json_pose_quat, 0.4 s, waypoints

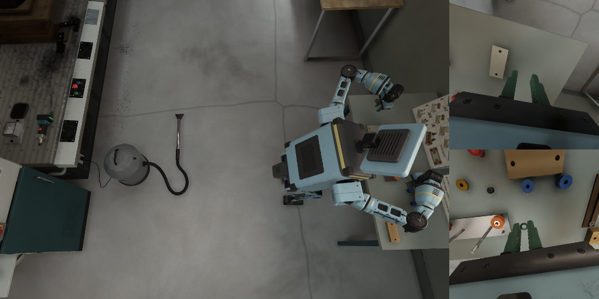R 540 -179 115, -1 -1 -100, 11 -99 0, 15. L 442 368 168, 0 0 -100, 1 100 0, 27. Base. Camera -640 -495 1793, -1 35 -94, 100 -4 -2
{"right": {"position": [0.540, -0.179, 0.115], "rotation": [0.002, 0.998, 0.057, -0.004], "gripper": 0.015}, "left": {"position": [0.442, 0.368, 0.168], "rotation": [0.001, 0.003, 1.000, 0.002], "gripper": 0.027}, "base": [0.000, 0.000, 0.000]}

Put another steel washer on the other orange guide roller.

{"right": {"position": [0.531, -0.035, 0.153], "rotation": [0.000, 0.995, 0.097, -0.002], "gripper": 0.000}, "left": {"rotation": [0.002, 0.003, 1.000, 0.002]}}
